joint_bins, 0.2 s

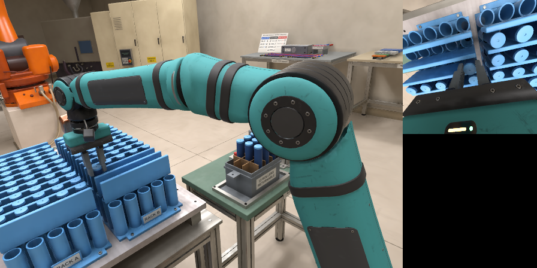R joints 8 14 82 0 84 15, 798 -103 174, -1 0 -100, 39 92 0, 26. Camera 211 358 536, 43 -82 -38, -90 -44 -8

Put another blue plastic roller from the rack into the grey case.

128 129 111 128 145 128 0
